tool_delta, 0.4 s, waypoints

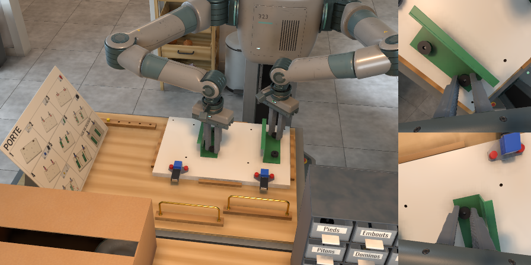R 37 1084 1204, 1 100 0, -87 1 49, 23. L 259 1084 1274, 1 100 1, -67 0 74, 24. Base. Camera 1935, -1 65 76, 100 1 0

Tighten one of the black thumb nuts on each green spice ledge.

R500501499500500597477 L499500500500500597476 B500500500
